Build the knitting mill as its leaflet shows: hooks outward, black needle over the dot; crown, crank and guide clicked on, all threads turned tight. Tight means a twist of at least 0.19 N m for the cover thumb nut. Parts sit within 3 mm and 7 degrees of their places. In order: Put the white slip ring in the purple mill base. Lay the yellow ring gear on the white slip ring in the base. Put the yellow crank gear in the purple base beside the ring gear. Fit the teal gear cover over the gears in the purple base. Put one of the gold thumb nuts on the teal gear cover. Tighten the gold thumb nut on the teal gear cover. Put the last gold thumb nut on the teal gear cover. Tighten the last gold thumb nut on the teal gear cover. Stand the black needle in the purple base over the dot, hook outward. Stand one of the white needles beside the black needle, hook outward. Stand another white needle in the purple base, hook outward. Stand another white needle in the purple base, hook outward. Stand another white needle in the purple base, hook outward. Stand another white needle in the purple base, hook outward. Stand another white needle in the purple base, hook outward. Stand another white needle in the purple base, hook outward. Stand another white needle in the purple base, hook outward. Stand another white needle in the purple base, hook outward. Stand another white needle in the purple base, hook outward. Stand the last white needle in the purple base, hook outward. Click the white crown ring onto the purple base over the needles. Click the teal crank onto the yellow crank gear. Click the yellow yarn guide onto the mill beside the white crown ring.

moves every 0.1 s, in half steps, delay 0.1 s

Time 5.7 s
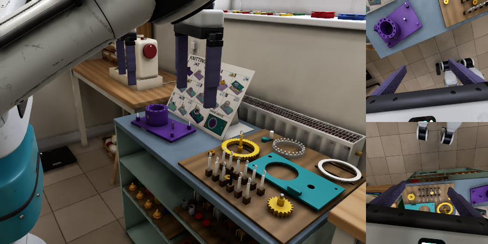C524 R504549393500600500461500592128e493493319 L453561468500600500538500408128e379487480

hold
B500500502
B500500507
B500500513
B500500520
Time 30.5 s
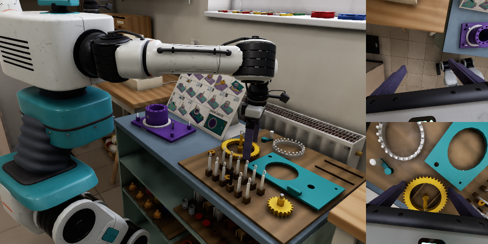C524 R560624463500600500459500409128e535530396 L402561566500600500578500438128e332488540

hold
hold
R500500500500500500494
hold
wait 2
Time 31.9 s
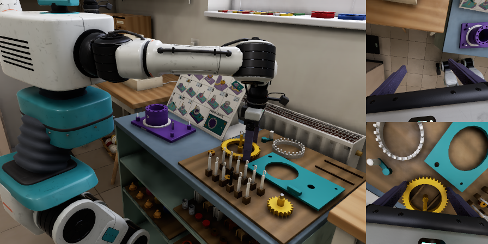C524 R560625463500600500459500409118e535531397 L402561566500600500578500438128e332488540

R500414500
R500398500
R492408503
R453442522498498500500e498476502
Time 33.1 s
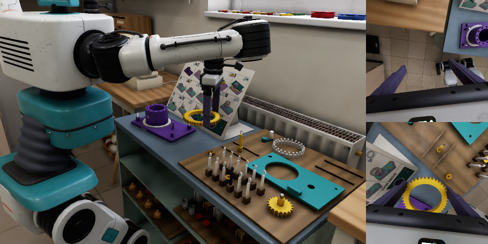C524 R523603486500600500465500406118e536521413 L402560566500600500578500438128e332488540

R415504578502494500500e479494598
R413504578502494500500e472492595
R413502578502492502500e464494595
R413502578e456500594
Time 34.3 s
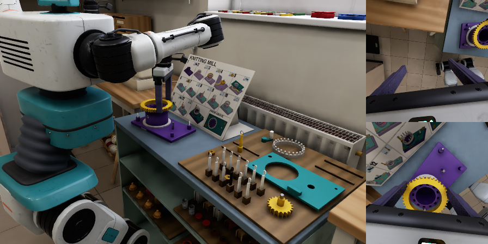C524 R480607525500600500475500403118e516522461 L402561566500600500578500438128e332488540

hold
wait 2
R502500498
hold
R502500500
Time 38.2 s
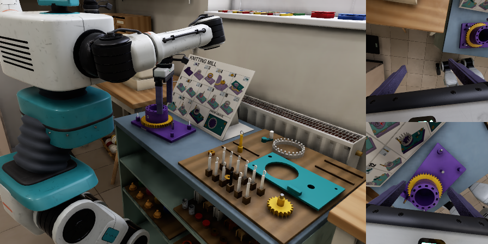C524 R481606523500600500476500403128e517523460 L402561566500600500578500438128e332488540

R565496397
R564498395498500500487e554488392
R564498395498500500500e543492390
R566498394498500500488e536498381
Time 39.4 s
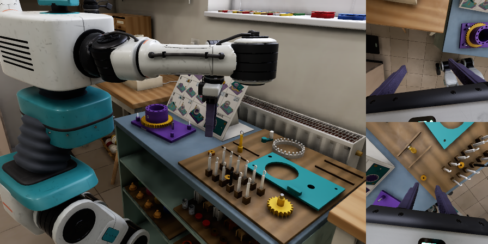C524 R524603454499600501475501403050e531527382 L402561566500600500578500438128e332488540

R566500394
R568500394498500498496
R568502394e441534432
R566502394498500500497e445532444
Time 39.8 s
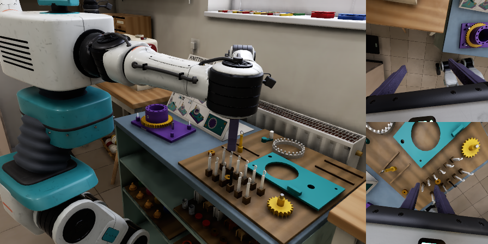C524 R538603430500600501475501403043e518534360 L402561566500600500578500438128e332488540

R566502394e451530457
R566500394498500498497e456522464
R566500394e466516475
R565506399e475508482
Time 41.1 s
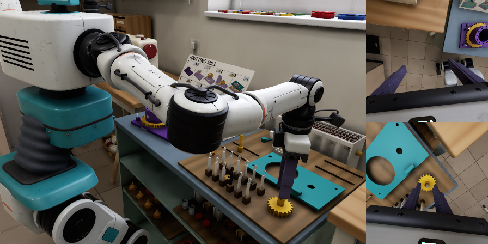C524 R562612391500600500475500403037e502543346 L402561566500600500578500438128e332487540

R500536500
R500544498
R500540498
R500526500
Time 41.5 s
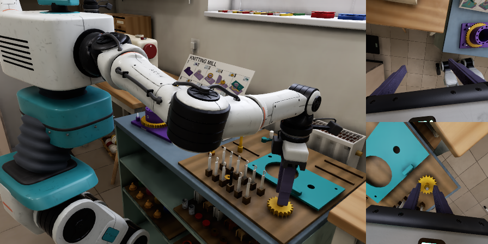C524 R562619391500600500475500403037e503542347 L402561566500600500578500438128e332487540

R500512502
hold
hold
R500500500500500500469
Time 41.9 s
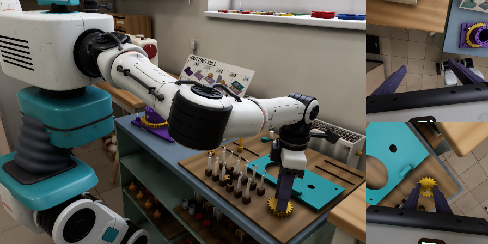C524 R562622391500600500475500403037e503542347 L402561566500600500578500438128e332487540

hold
hold
hold
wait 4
R500480500e496508499
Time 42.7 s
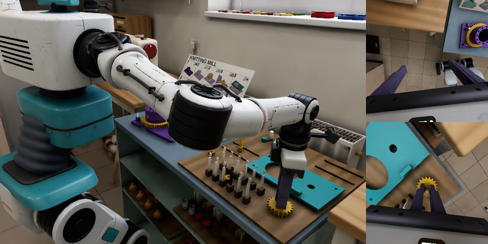C524 R562622391500600500475500403017e503542347 L402561566500600500578500438128e332487540

R500456500e493510497
R500430500
R498410502
R490412514
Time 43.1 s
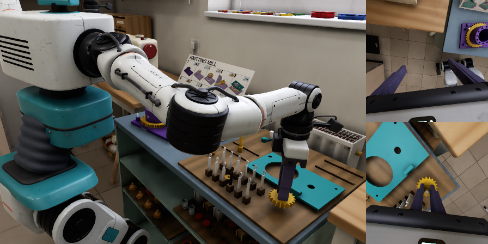C524 R563613391501600500475500403017e502543346 L402561566500600500578500438128e332487540

R479430532e511496506
R460462565498502502500e518502513
R444488592
R437500603500502500500
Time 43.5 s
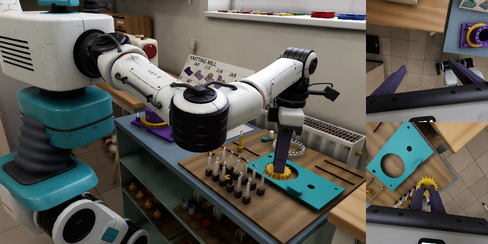C524 R557598399500600500474500403017e504542348 L402560566500600500578500438128e332487540

R435502603
R435500603502502502500
R435500603502504502500
R435502603502504502500
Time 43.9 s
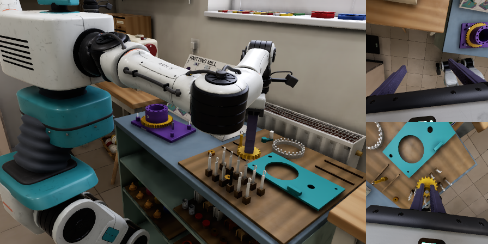C524 R544598422501600499473499404017e513537354 L402561566500600500578500438128e332487540

R433502604
R435502603502502502500
R436500605
R436504605502502502500e548460610
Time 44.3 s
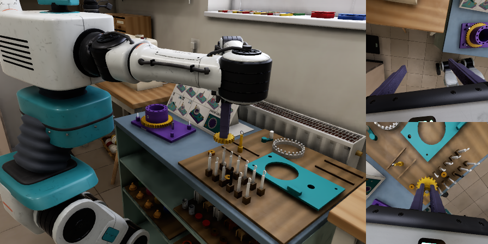C524 R529598444501600499471500404017e525530370 L402561566500600500578500438128e332487540

R436508605500504502500e541458617
R437508603e529470623
R435512603502502502500e518478625
R436512605e506482627
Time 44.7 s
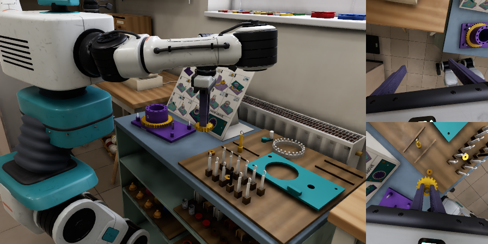C524 R515600467500600499469499405017e535522396 L402561566500600500578500438128e332487540

R436512605502502500500e496488626
R436512605502504500500e483492626
R438512605
R439514601502502502500
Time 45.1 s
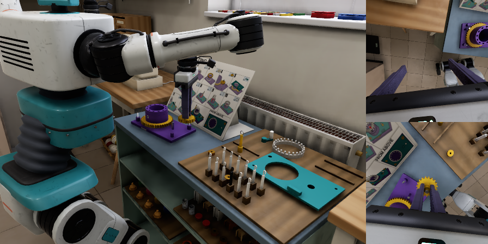C524 R501602490500600499467499406017e534519425 L402561566500600500578500438128e332487540

R444518592
R465534560
R486546527504502499500
R499534508
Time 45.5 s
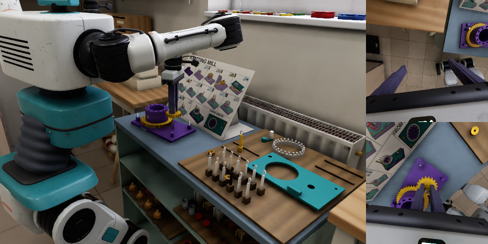C524 R490607508500600498467499406017e527522446 L402561566500600500578500438128e332487540

hold
hold
hold
hold
R500504500500506500500
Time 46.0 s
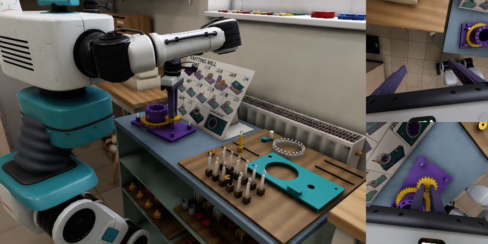C524 R489611509500600500466500406017e526524447 L402561566500600500578500438128e332487540

R500508500498512500500
R500508500498510500500
R500506500
R500508500
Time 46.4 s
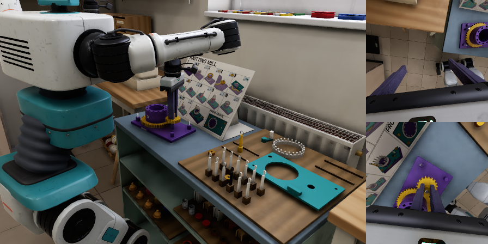C524 R489613509500600499460499408017e526525447 L402561566500600500578500438128e332487540

R500508500
R500506500
hold
hold
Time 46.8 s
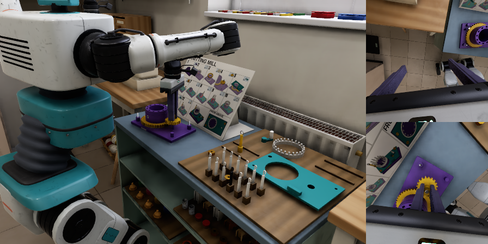C524 R489614509500600499460499408017e526525448 L402561566500600500578500438128e332487540

hold
R500522500
R500542500
R500534500
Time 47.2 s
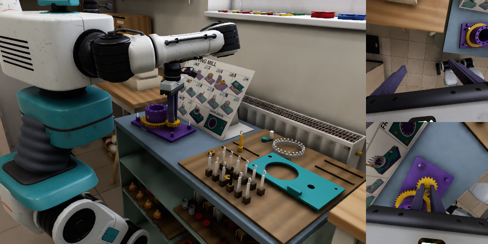C524 R489618509500600499460499408017e526526448 L402560566500600500578500438128e332487540

R500514500
R500504500
R500502500
hold
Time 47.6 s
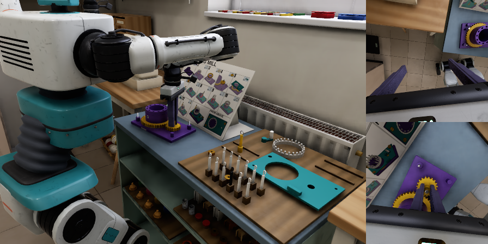C524 R489621509500600499460500408017e526529449 L402561566500600500578500438128e332487540

hold
R500500500500500500513
hold
hold
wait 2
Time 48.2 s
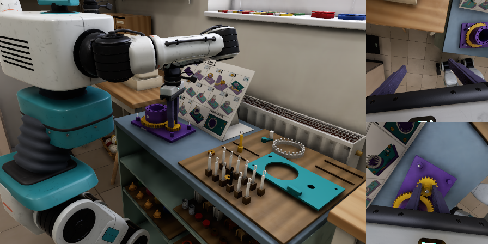C524 R489621509500600499460500408030e526529449 L402561566500600500578500438128e332487540

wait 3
R500458500
R505422493500496500500
R531438463500474500500e522464450
R560476430500450500500e537480413
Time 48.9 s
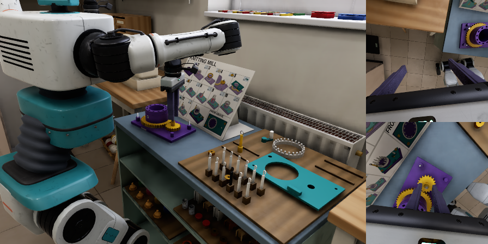C524 R491611508500600500464500407030e527525447 L402561566500600500578500438128e332487540

R575496411500436502500e539494391
R578504407498432500500
R578506407498432500500
R578508407498432500500
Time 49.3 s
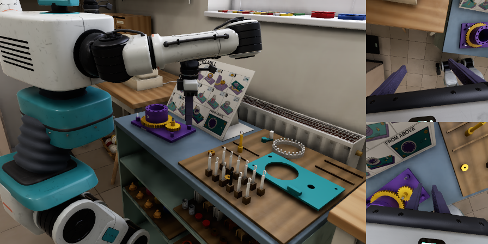C524 R507610488500600500511500401030e534523424 L402561566500600500578500438128e332488540

R578508407500432500500
R578508407500432498500
R576508405498432498500e484510395
R578508407498430498500e477510402
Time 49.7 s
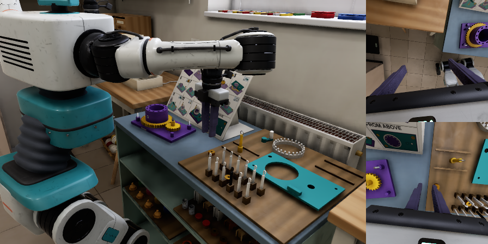C524 R524611467500600500559500419030e535526397 L402561566500600500578500438128e332488540

R579508409500430500500e471518405
R578508407500432500500
R578510405498432498500
R578508407498430498500
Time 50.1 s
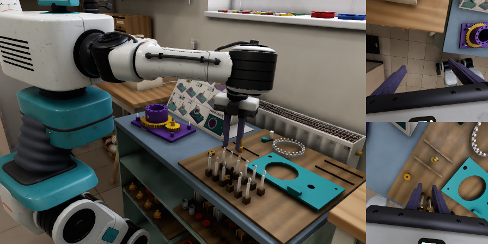C524 R542613446499600501592501460030e528530376 L402560566500600500578500438128e332488540

R578508407498430498500
R578508407500432498500
R579508409500432500500
R579508409498430500500
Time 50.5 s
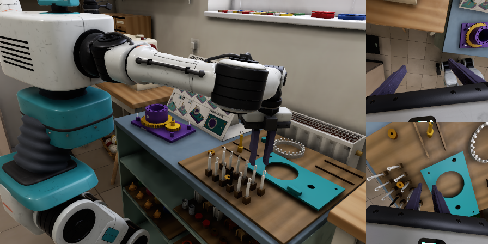C524 R559615425500600501599500511030e521534363 L402561566500600500578500438128e332488540

R578508407498430498500
R573506414500436498500
R544504446500460498500
R516502485
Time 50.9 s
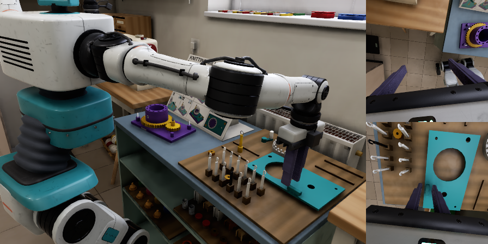C524 R575617406499600500583501556030e518534360 L402560566500600500578500438128e332488540

R502500502
hold
hold
hold
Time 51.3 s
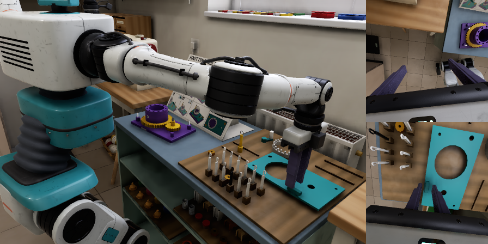C524 R576617405500600500581500558030e518534360 L402561566500600500578500438128e332488540

hold
R500500502
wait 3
R498520500
R498538500
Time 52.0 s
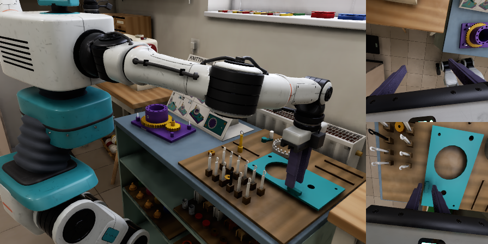C524 R576617406500600500581500558030e518534360 L402561566500600500578500438128e332488540

R500532500
R500514500
R500504500
hold
